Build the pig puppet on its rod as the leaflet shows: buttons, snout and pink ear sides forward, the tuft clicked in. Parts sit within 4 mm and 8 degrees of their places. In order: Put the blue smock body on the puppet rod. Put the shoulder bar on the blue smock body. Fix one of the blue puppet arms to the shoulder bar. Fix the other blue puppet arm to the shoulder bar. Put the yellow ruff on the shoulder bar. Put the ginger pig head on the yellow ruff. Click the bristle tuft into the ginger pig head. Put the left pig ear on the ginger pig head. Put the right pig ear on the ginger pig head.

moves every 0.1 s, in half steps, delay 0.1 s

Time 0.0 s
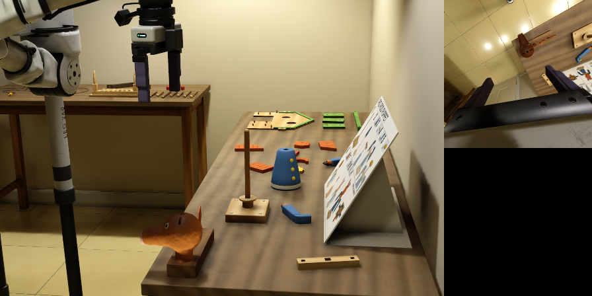C515 R470554547500600500539500592110e383521542

hold
R505506512500502500500
R513514532501508503500
R528526557501514504500
R539534580503522505500
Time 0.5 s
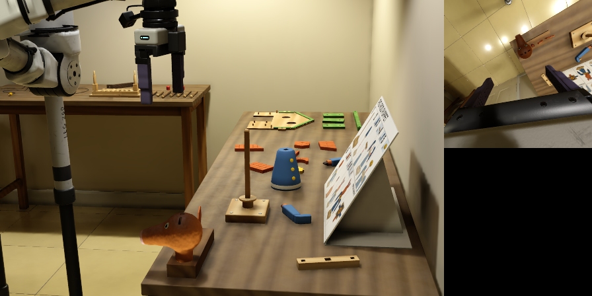C515 R471556551499600500543500590110e385521541

R546542599504532506500
R548546610506538508500e574476505
R552550613508544509500e587488505
R553548616510546509500e595512499
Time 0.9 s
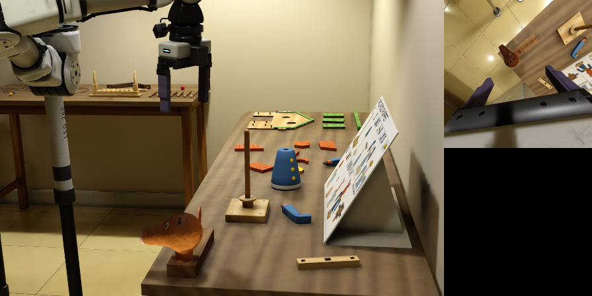C515 R481565571495600504562500578110e397517541

R553550616510550507500e597522500
R553548616512550508500e601538501
R555548616513552506500e594536507
R557550617513554506482
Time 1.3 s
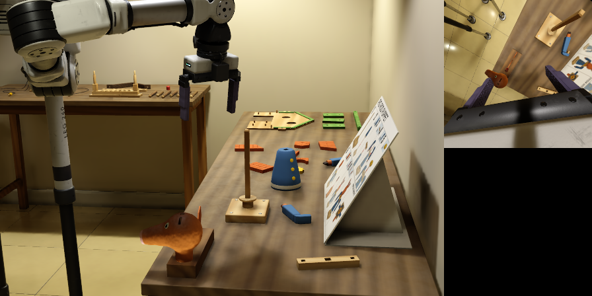C515 R492575594491599514585500553110e417520542

R557548617513556504500
R557548617514556502480
R557548615516554501500
R559548616517554499500
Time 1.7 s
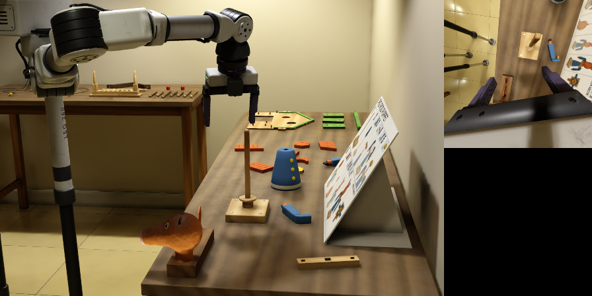C515 R504585618495597525599501516090e435524546

R559548616515556499500
R562548615514554496500
R562546615514554494500
R562546613514552494500
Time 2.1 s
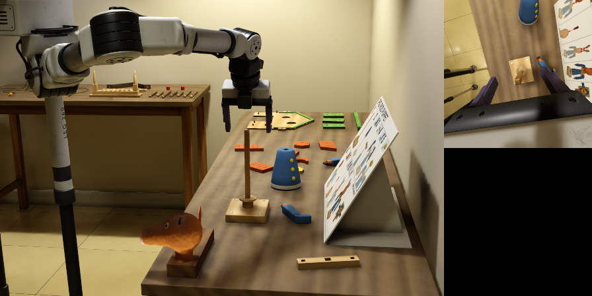C515 R516595641507594534598501479090e450526554

R562546613513550494500
R564548613511548491500
R565546611511546491500
R563546611511542491500
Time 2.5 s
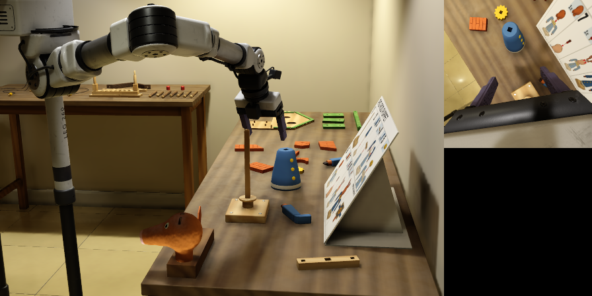C515 R528605664523590537585500447090e466525568

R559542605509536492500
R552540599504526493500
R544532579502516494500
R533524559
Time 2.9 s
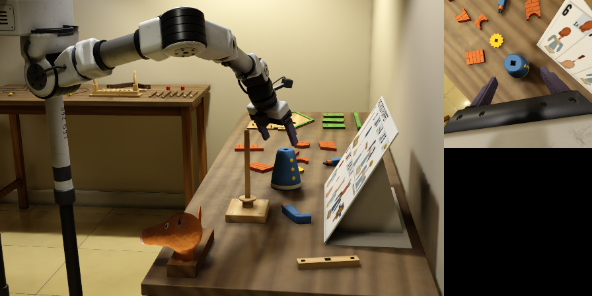C515 R539613685534587535571501430090e479528589

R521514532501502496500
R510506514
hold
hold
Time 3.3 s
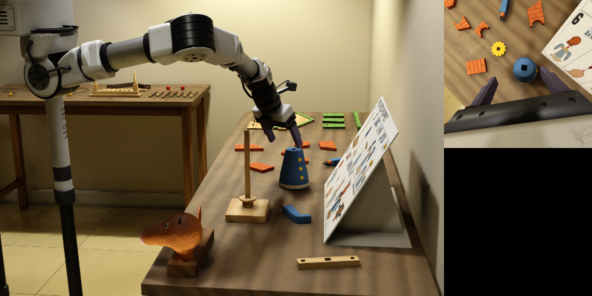C515 R543616692536587535570500429090e484531597

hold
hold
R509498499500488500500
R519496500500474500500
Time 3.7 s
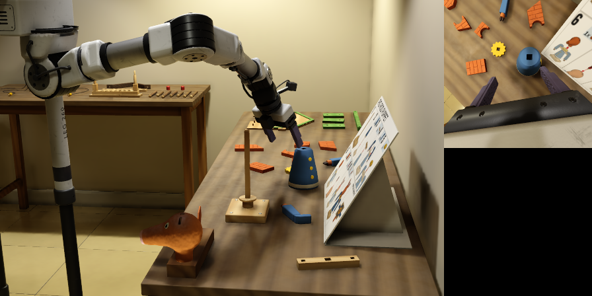C515 R543616691536587535570500429090e484531597

R532494500500458500500
R538494500500446500500
R540494498500440500500
R538494500500442500500
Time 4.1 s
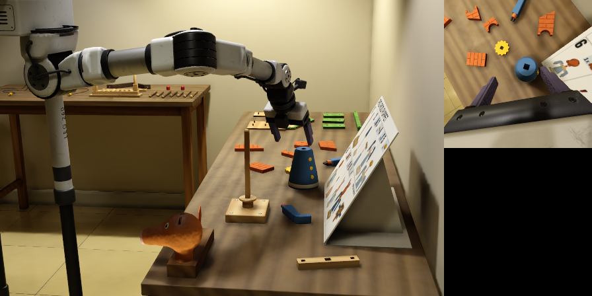C515 R550615691523587544589500454090e485540595

R529494501502454501500
R519496500502466501500
R508498501500482500500
hold
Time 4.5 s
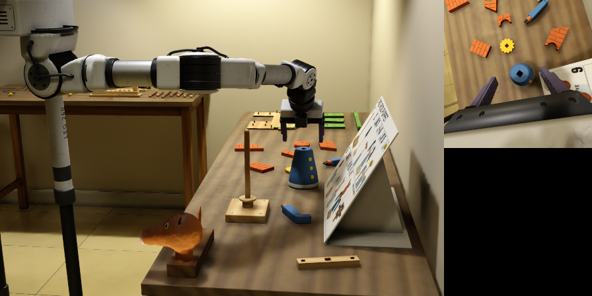C515 R555614691509586550598501482090e487551598

hold
hold
R503518503
R504534506501500498497
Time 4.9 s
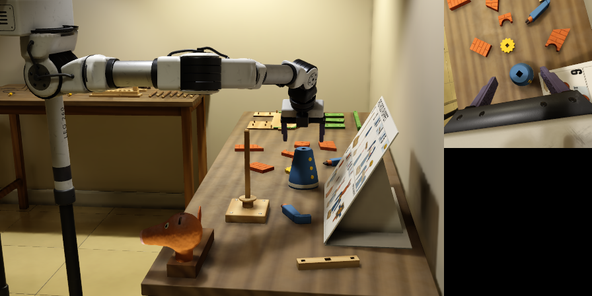C515 R555614691508587549598500483090e487551599

R503548509
R503548511
R503544511
R503534509
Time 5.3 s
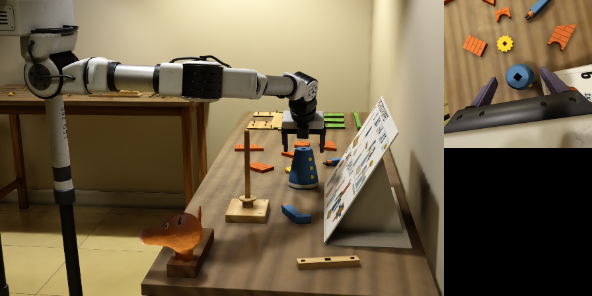C515 R556623693509586549599500483087e488556601

R501520504500502500497
hold
R500500500500500500497
R500500500
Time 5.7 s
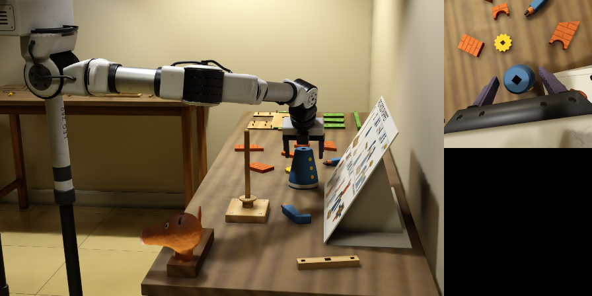C515 R556627694509586549598500482081e488558603

R500500500500500500497
hold
R500500500500500500497
R500500500
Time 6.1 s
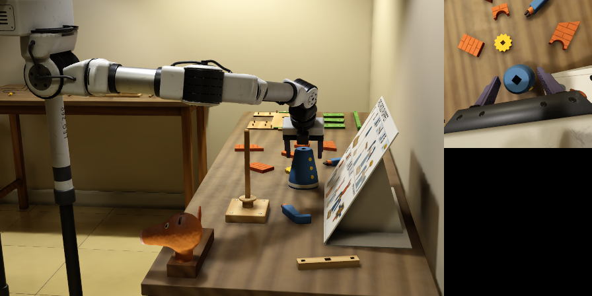C515 R556627694509586549598500482075e488558603

R500500500500500500497
hold
R500500500500500500497
hold
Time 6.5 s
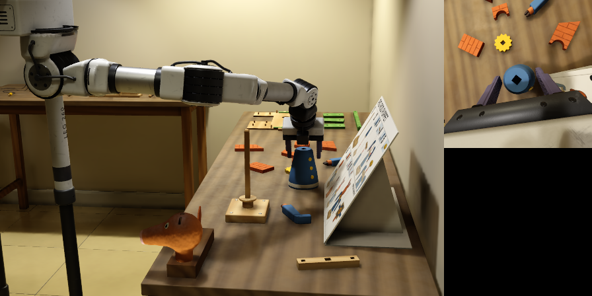C515 R556627694509586549598500482069e488558603

R500500500500500500497
hold
R500500500500500500497
hold
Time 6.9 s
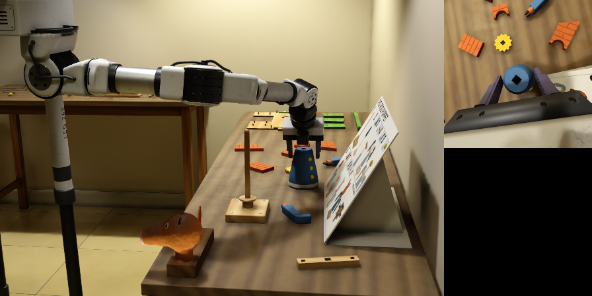C515 R556627694509586549598500482063e488558603

R500500500500500500497
hold
R500500500500500500497
hold
R500500500500500500497
R500500500500500500497
R500500500500500500497
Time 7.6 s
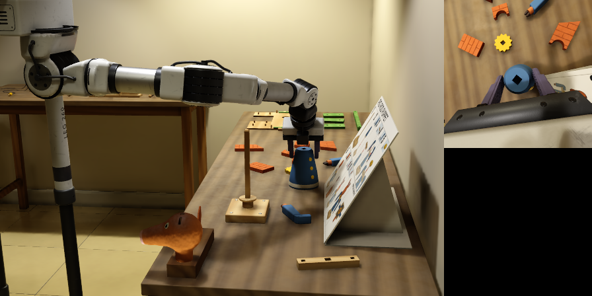C515 R556627694509586549598500482059e488558603

R500500500500500500497
R500500500500500500497
R500500500500500500497
R500496500500500500497
R500476500500500500497
R497450497500504500497
R482426484500522500497
R464414469498542499497
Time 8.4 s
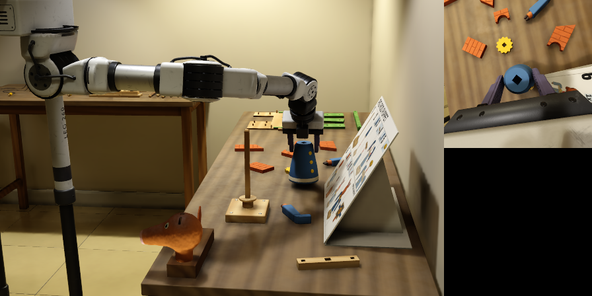C515 R556621693510586549598500480059e488556602

R451418457498562499497
R446430453500574500497
R448442452501578503497
R452448455501580503497e462410479
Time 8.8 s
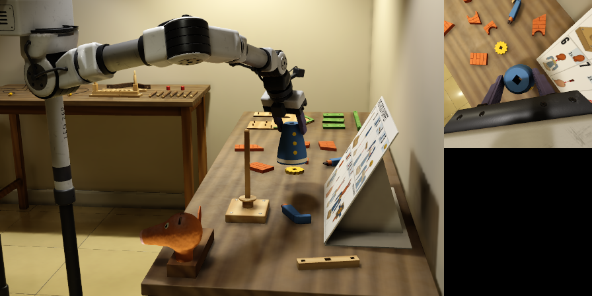C515 R546605685531587539580499440059e481532590

R452450455501582503497e477470474
R452450455502584501500e491514470
R454448454500586500497e501532477
R452448453500586500500e506522496
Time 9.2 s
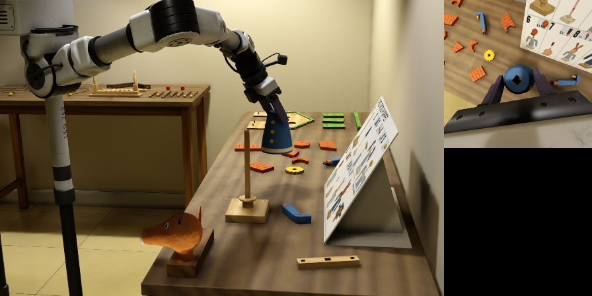C515 R536594676547586518535501406059e476522585

R450448454499586502500e508508509
R446446453499586502497e506486521
R442444452499586502497e505480523
R438442451500584500497e499470523
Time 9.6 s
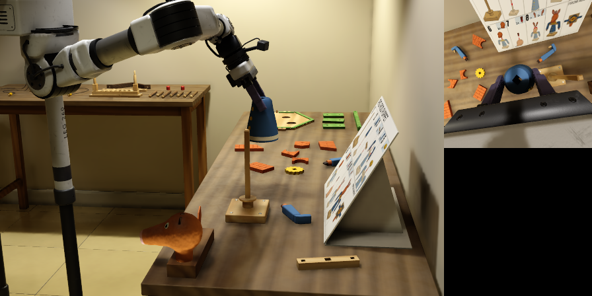C515 R525584666549587489476501403059e476523585

R432438449499578502497
R429434448499570502497
R437442454499554502497
R452458466499536502497
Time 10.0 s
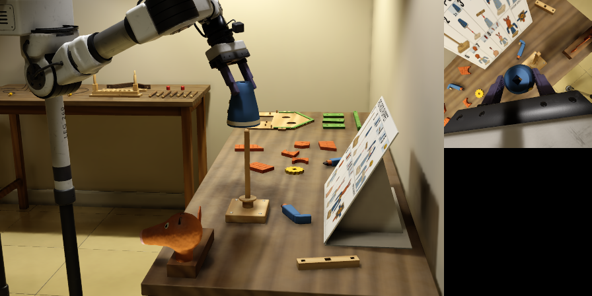C515 R512571656537587467431502427059e474516587

R473476481499518502497
R487490494499508502497
R498498499499502502497
hold
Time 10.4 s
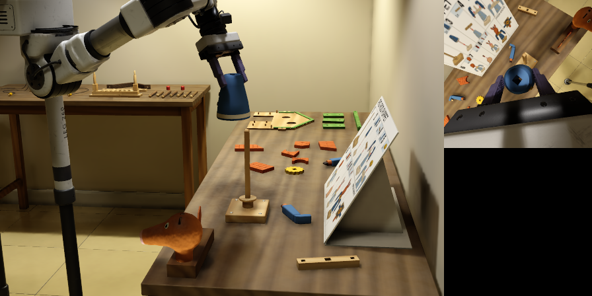C515 R506567653533587462423502436058e471512586

R501500498499500502497
R508500482499500502497
R517500461500500500497
R528502440500498500497
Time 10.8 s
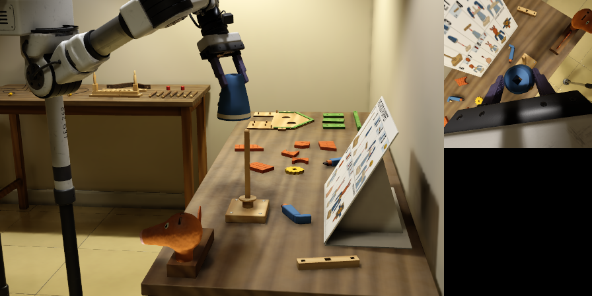C515 R508567650532587462423500436058e471512586

R531504430500498500497
R530508434
R524514445500500500497
R515520465498498499497
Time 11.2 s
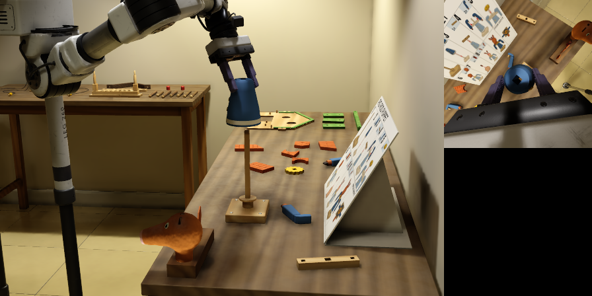C515 R513568637532587462424500436058e466514575

R507526485498498499497
R501536498500500500497e509522497
R500544500500502500497
R500562500500500500497
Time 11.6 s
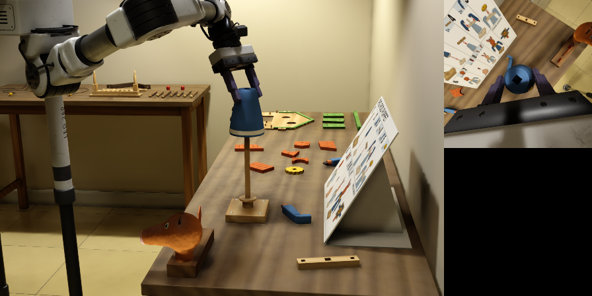C515 R515574634532587462424500435058e465517572

R500580500500500500497
R500594500500500500497
R500598500
R501598498
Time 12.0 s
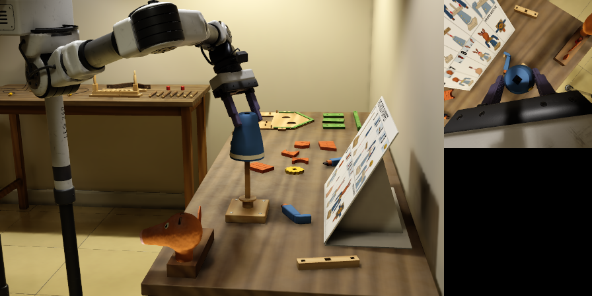C515 R515591634532587462424500435059e468524572

R501596498
R500582500
R500566500500500500497
R501548498500500500497
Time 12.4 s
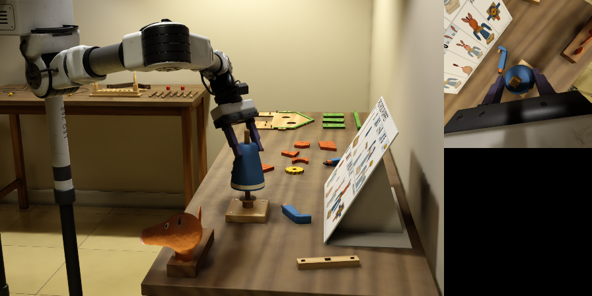C515 R514609634532587462424500435058e472533573

R501536498500500500497
R501520498500500500497
R500508500500500500497
R500500500500500500497
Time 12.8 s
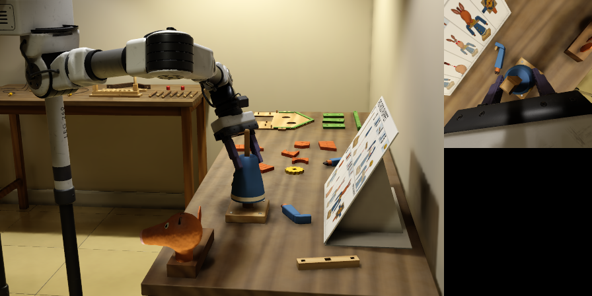C515 R514615634532587462424500435058e473538573

R500500500500500500497
R501500498500500500521
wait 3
R500500500
hold
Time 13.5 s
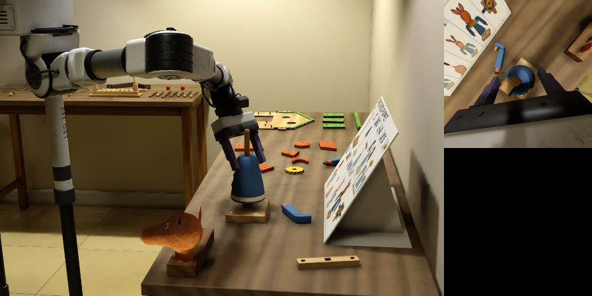C515 R515615634532587462424500435079e473538573

hold
hold
R493480508
R486458517
R479436525
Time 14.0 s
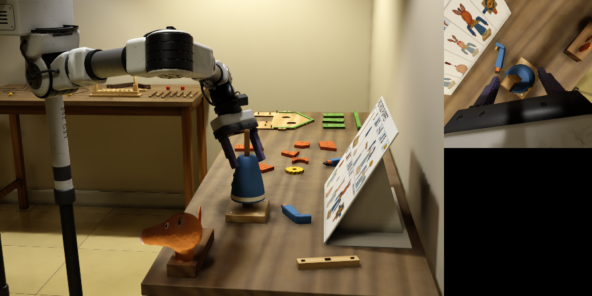C515 R514613635532587462424500435079e473537573

R477424524
R486418510502496501500
R500418485503492503500
R525432447506484508500
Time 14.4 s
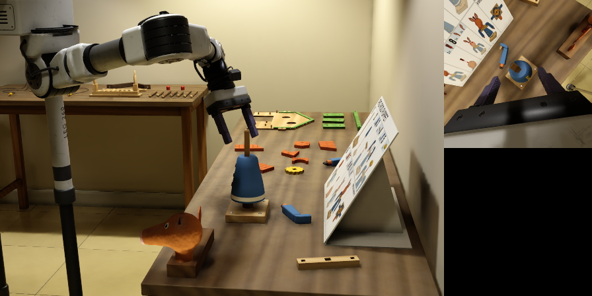C515 R510597638533587464425500434079e472530574

R545454418509476511500
R555498400512470514500
R556538398512466514500
R555564402512466516500
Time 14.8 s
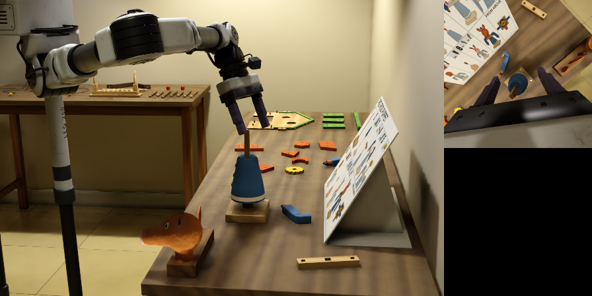C515 R519591622531592475438500422079e459528560

R551572407510464516500
R550576409509464518500
R548578408509464518497
R549576407508464520497
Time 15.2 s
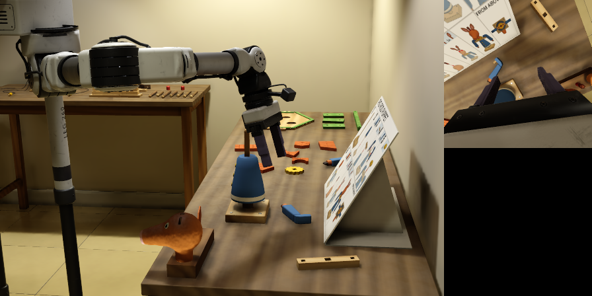C515 R529606603524597489459500409079e449540550

R547574406507462519500
R547574406505464518500
R547576408503466518500
R548574408501468517497
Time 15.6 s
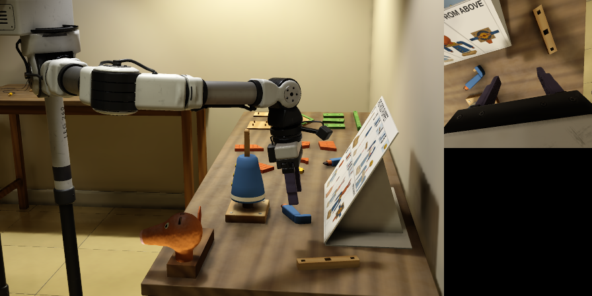C515 R539621583512599499483501401076e449550549

R548572408500470515500
R547568414500474513497
R542560421499482510500
R532546439498490506497
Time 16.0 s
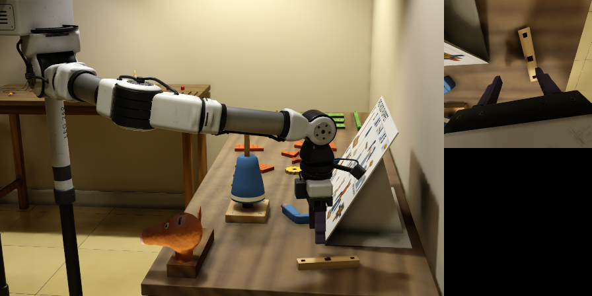C515 R548636565501600501503501400070e458559555

R524532459
R512516481498498499496
hold
hold
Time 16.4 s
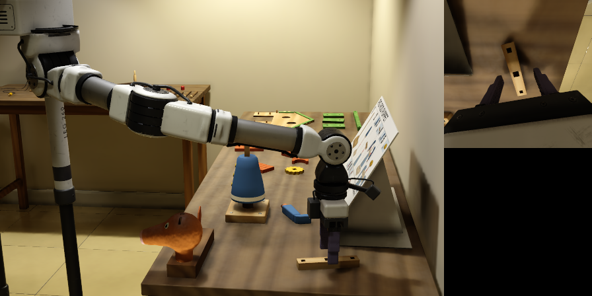C515 R552642557499600500506501400063e464564562

hold
hold
hold
R499512502
R498524506501500498480
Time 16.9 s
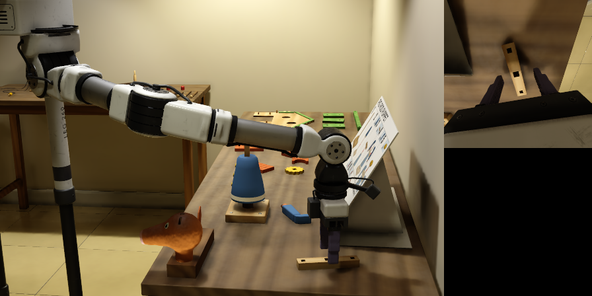C515 R552642557499600500506500400063e464564561

R498532506
R499528504
R497518501
R500506500
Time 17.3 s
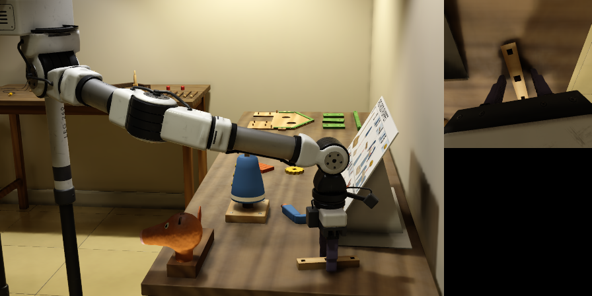C515 R551648558500600500506500400045e464567562

hold
R500500500500498500460
R500500500500498500460
R500500500500500500471
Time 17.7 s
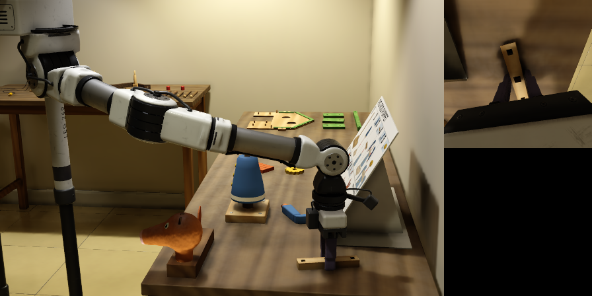C515 R551648558500600500507500400023e464567562

hold
hold
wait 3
R500478500
R499454504500502500500
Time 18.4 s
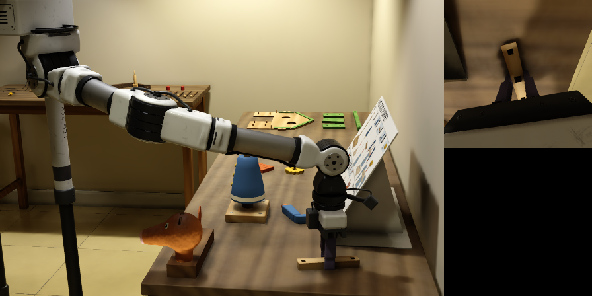C515 R551648558500600500506500400023e464567562

R494432519500510500500
R483426539499520502500
R474424567500538500500
R464430591500552500500e474466475
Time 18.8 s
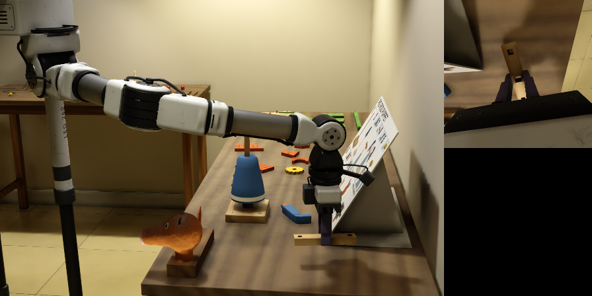C515 R549634563500600500497500400023e461560558

R460436603500564500500e483464482
R460438603501572503500e492466491
R461442601501578503500
R464438598502578501500
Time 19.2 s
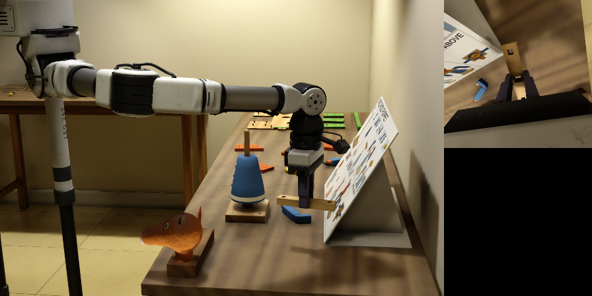C515 R542621584500600500452500412023e457553554

R462442597500578500500
R463440595501578503500
R464440598501578503500
R464438600500578500500
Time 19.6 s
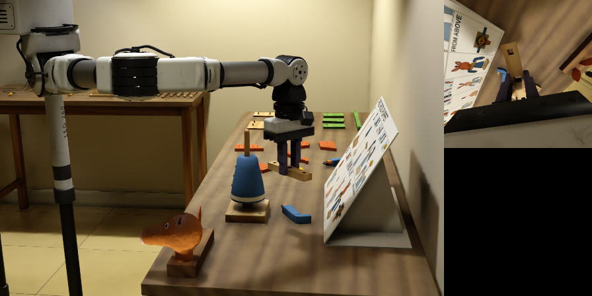C515 R535609603500600500413500450023e458545555

R462438603500574500500
R462436603502570501500
R465440596502556501500
R469448584500540500500
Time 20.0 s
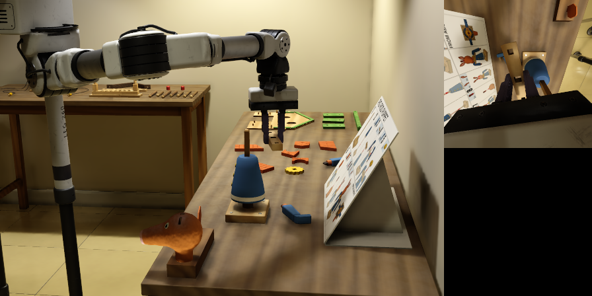C515 R527596624500600500400500498023e462536561

R475460565499526502500
R481472544502516501500
R491486522502508501500
R498496508
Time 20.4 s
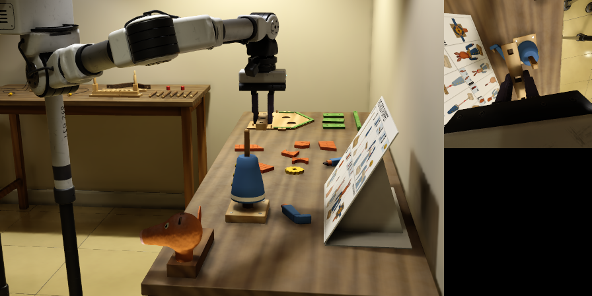C515 R523588636500600500401500515023e466529566

hold
hold
R478502497
R457506497
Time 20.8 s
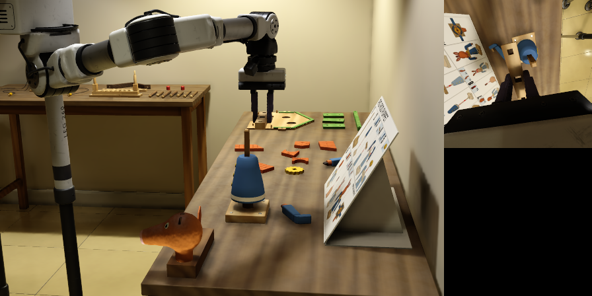C515 R523588637500600500401500516023e466529567

R451512495
R459518495500502500500
R478522497500502500500
R492526499
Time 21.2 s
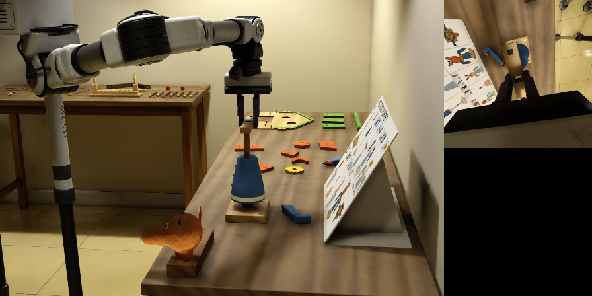C515 R514591636500600500401500517023e462529563

R498538499
R500554500
R502562501e507532498
R502562501e507534498
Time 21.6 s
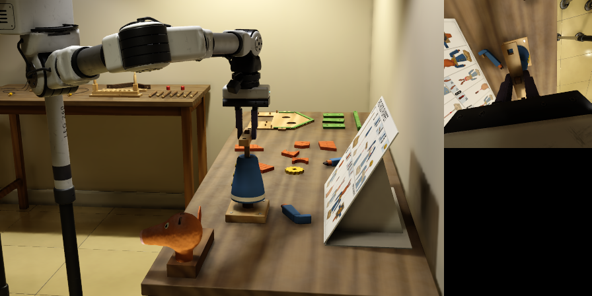C515 R513600636500600500401500517023e462532562

R501550498e506530500
R501534498
hold
R500506500
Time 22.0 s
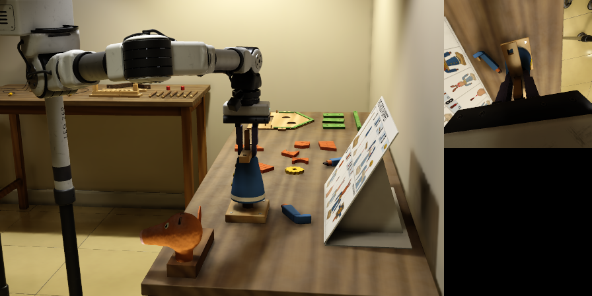C515 R513609636500600500401500517023e463538562

hold
hold
R502502501500500500521
hold
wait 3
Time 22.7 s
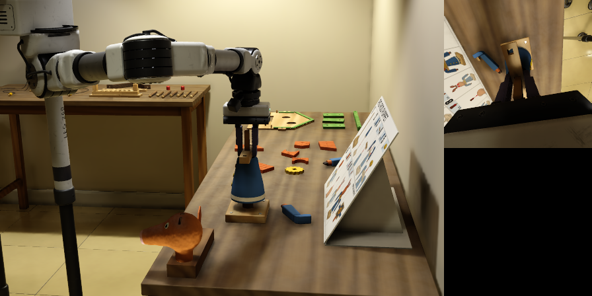C515 R513609636500600500401500517031e464538562

hold
hold
hold
R500480500
R498458499
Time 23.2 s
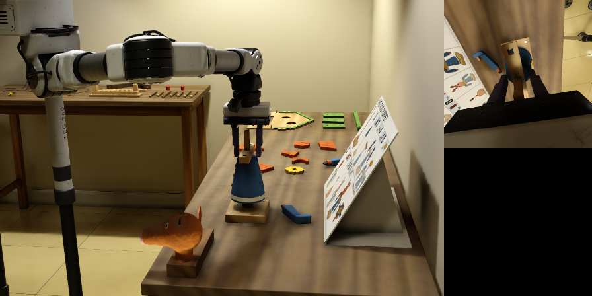C515 R513609636500600500401500517044e464538562

R498438499
R498428499
R500422500
R500422500
